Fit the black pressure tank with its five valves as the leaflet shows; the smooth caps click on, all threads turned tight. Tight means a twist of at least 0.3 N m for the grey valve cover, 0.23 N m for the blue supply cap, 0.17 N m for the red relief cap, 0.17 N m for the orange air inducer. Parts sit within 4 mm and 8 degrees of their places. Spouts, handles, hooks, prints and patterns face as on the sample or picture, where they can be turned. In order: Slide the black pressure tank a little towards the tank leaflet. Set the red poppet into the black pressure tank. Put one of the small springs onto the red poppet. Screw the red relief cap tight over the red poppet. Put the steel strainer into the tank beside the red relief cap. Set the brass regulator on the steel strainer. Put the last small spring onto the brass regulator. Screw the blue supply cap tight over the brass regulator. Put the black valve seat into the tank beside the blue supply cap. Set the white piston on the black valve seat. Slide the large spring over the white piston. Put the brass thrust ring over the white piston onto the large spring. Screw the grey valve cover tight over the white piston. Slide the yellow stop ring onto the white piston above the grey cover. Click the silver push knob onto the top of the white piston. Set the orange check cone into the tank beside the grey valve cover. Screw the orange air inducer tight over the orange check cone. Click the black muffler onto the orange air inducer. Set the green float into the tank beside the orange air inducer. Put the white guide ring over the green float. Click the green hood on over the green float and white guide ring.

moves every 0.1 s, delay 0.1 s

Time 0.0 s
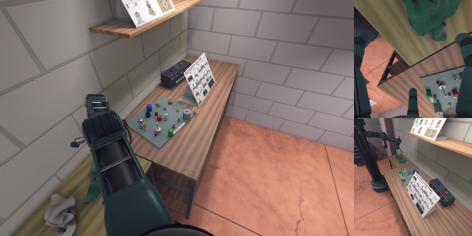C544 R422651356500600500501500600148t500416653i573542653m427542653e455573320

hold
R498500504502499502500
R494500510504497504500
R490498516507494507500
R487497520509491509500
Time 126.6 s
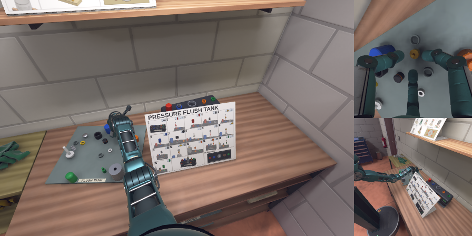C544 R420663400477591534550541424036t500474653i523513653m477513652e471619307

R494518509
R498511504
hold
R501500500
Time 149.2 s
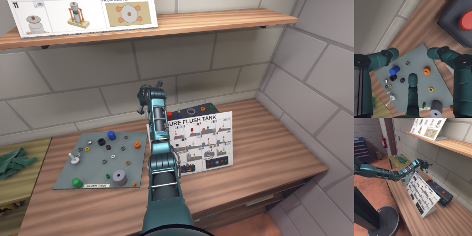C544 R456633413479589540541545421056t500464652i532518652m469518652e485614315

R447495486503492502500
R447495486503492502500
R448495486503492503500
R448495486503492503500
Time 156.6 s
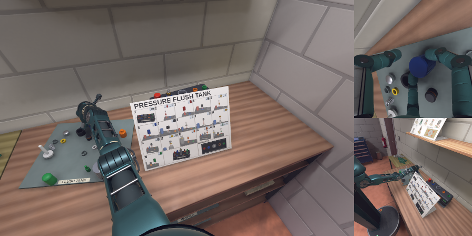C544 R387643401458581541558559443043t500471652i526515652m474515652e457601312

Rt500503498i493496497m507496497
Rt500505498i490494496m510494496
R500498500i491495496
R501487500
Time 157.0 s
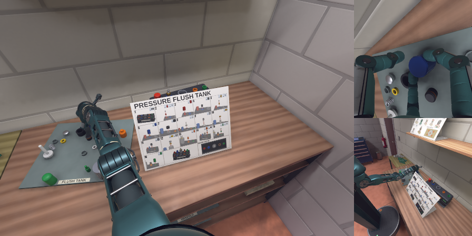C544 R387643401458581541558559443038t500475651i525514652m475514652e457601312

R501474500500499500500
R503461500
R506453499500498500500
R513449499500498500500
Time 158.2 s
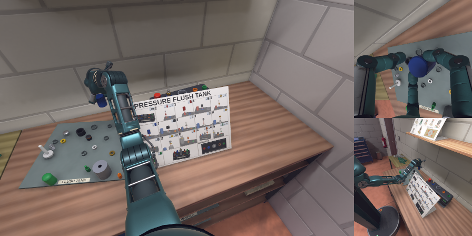C544 R415602399455581538562559448036t500477650i524514651m475514652e471604318

R553487505
R553488507499499500500
R553488510
R553490512
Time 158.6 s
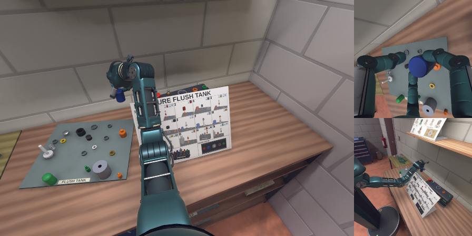C544 R437596401454581538562559449036t500477650i524514651m475514652e484604322

R553492513
R553493515
R552494518
R551496520
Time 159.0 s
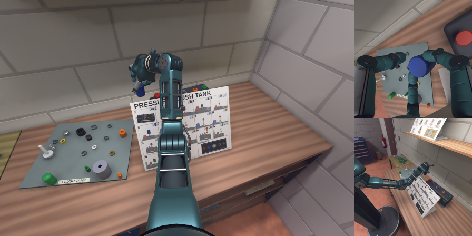C544 R460592406454581537563559449036t500477650i524514651m475514652e498599325

R551498521
R550501521
R547504521
R535509517501499499500
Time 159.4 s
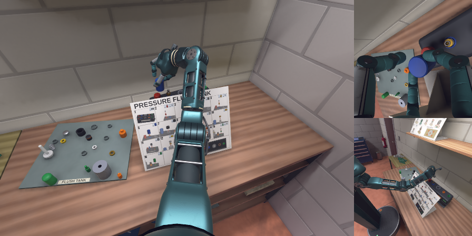C544 R481591415454581537563559449036t500477650i524514651m475514652e511589328

R522512511
R510510505500500500500
hold
hold
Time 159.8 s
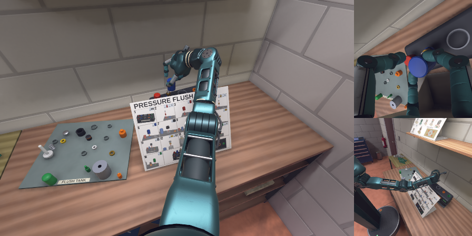C544 R492595420454581537563559450036t500477650i524514651m475514652e517581329

hold
hold
hold
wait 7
R493503506
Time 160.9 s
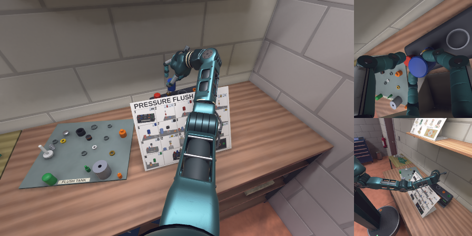C544 R492595420454581537563559450036t500477650i524514651m475514652e517582329

R486506511
R487509509
R493512505
R499519502
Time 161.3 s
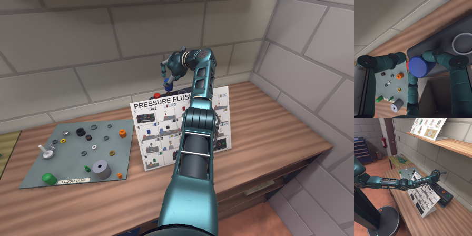C544 R488598423454581537563559450036t500477650i524514651m475514652e514578330

R501524501
R501525500
R500520500
R499512500
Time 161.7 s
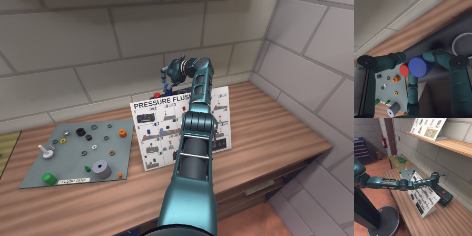C544 R488607423454581537563559450036t500477650i524514651m475514652e514582329

hold
hold
hold
R500502500
hold
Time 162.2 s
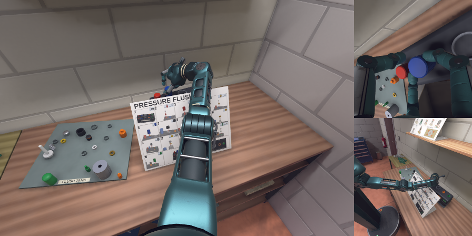C544 R488609424454581537563559450036t500477650i524514651m475514652e514583329

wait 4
Ri493496498m508496497
Rt500496501i497499500m503498499
Rt500491502i503502501m498501500
R500503500499501499500t500490502i505503501m496503501
R500504500497501496500i505503501m495503501
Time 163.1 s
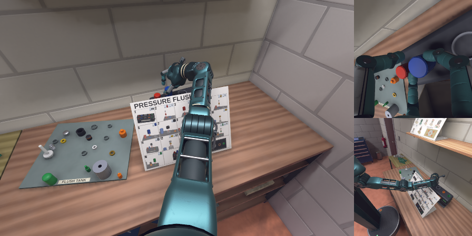C544 R488609424454581537563559450042t500471652i526515652m474515652e514584329

R501504499495500494500
R502503499493499491500m499501500
R502504498492499490500
R501503498493500491500e495451505
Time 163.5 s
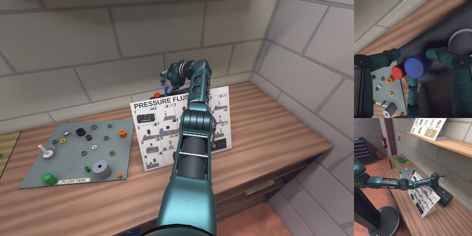C544 R489612423461586531567550446051t500467652i530517652m470517653e513578330

R501503497496500494500
R501501498498500497500
hold
hold
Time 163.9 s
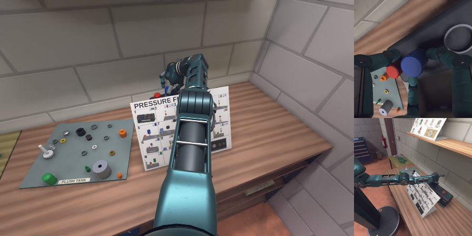C544 R490613422469592525572540443051t500467652i530517652m470517652e511565332

hold
hold
hold
R500500501500503500500i499500500m501499500
R500500500500507500500t500504499i495497498m505497498e497546497
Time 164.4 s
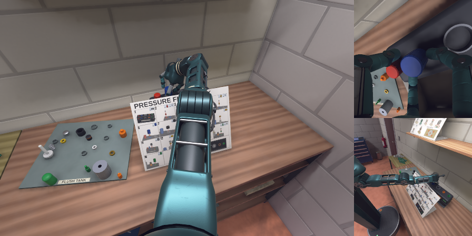C544 R490613422469592525571540443051t500467652i530517652m470517652e511565332

R499500499500509500500t500502500i498499500m502499500
R499503496500511500500i498499500m502499500
R499497499500513500500t500504499i495497499m505497499
R496500504500511500500t500500501i499500500m501500500
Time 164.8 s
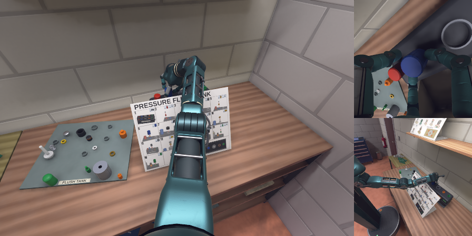C544 R490614422473592529562540432044t500470652i526515652m474515652e508585329

R490499512t500503499i496498499m504498499
R490500507t500499501i501501501m498501501
R496500491500500500500
R503502476
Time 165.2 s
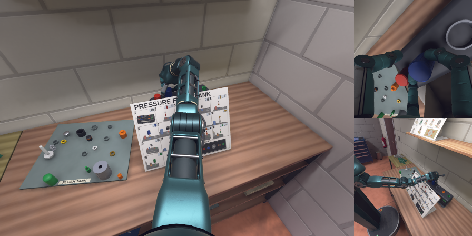C544 R487613424475592531558540429044t500471652i528516653m475515652e506583330

R510503481
R520503501i495497499
R514501518
R492500521t500503499i499499500
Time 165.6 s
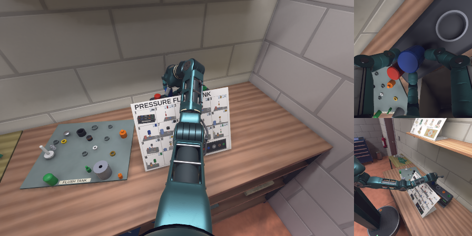C544 R492614421475592531558540429046t500467653i526515653m474515652e509591328

R479500508t500502499
R487500490m504498499
R500502476
R511503482
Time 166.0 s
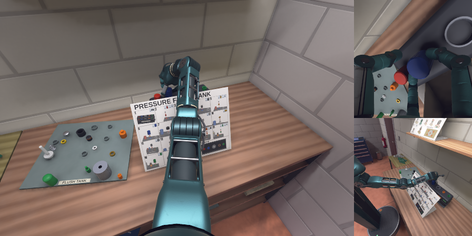C544 R488614422475592531558540429047t500470652i530518654m473515652e506586329

R521503503
R512500519i497498499
R489499520
R479499506i500500499
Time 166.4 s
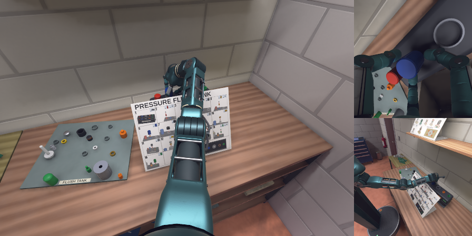C544 R491614423474592530558539429046t500469652i526515653m471517653e509586329

R489500489i501500500
R501502476m502499500
R512503484i496498499
R522502505i494497499
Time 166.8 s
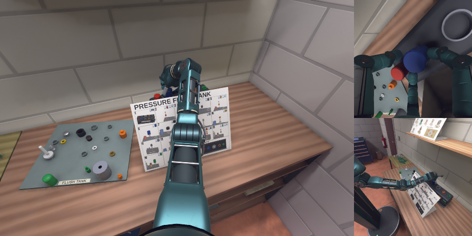C544 R488614419475592531558540429047t500470652i530517653m474515652e506591328

R510500519t500501500
R487500520i499500500
R479500505
R491500487
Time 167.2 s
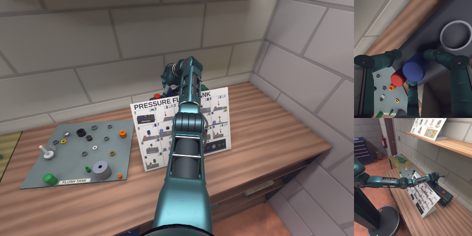C544 R487614425474592530558540429045t500469653i526515652m472516653e507583331

R502502475
R513503486
R522502507i495497499
R508499520
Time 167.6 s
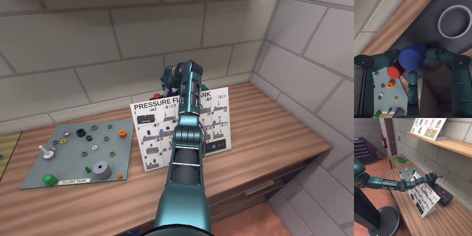C544 R490615420474592531558540429047t500467653i527516653m474515652e507593327

R485499519t500504499
R479499504
R491500486i501500500
R504502475
